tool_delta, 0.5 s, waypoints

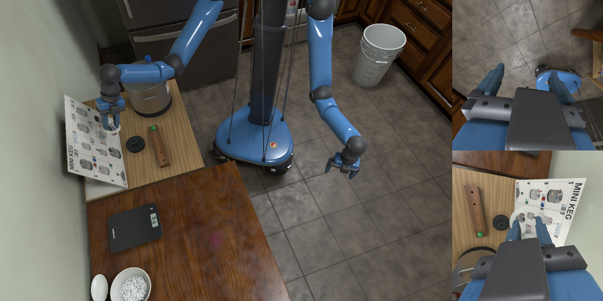R -487 933 706, -25 91 -32, -74 -39 -54, 33. L 469 1166 599, 0 100 0, -96 0 30, 94. Base. Camera 1250, -2 85 53, 100 3 0

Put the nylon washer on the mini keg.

R499500500500500500502 L500500500 B574614501
